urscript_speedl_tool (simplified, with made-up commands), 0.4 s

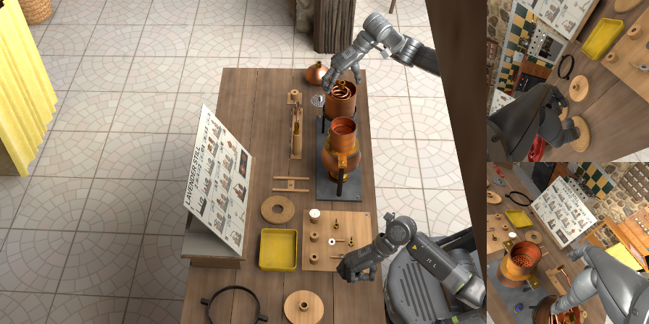R 258 1288 1454, -3 100 -1, -95 -4 -32, 96, tips 15 -11 123, 24 104 125, 6 104 125, -10 41 66, -21 39 59. L 242 1489 837, -3 94 -34, 100 0 -9, 14, tips 17 -27 106, 18 -68 108, 6 -44 74, -10 -40 66, -22 -39 60. Base. Camera 1636, -4 75 66, 100 5 0

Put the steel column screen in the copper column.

right: speedl(in_tool([-0.218, -0.075, 0.071, -0.01, -0.01, 0.31]), a=5)
right: rq_move(0)
right: set_thumb([0.000, 0.000, 0.000])
right: set_index([0.000, 0.000, 0.000])
right: set_middle([0.000, 0.000, 0.000])
right: set_ring([0.000, 0.000, 0.000])
right: set_little([0.000, 0.000, 0.000])
left: speedl(in_tool([0.002, 0.001, -0.002, 0.00, 0.00, 0.00]), a=5)
left: rq_move(218)
left: set_thumb([0.000, 0.000, 0.000])
left: set_index([0.000, 0.000, 0.000])
left: set_middle([0.000, 0.000, 0.000])
left: set_ring([0.000, 0.000, 0.000])
left: set_little([0.000, 0.000, 0.000])
set_base([0.000, 0.000, 0.000])
